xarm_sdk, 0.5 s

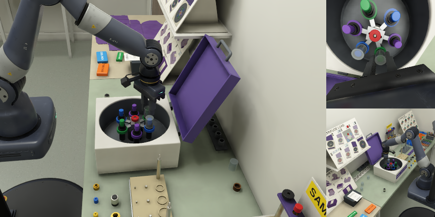R 518 -33 138, -1 1 -100, -55 84 2, 27. Base. Camera 400 -862 792, 16 78 -61, 99 -16 6
arm.set_servo_cartesian([517.9, -33.0, 137.8, 179.0, -0.3, -146.9])
arm.set_gripper_position(208)
base.move(0.0, 0.0, 0.0)

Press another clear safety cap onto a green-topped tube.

arm.set_servo_cartesian([518.6, -32.7, 137.3, 178.9, -0.4, -146.9])
arm.set_gripper_position(136)
base.move(-0.1, -0.2, 0.0)
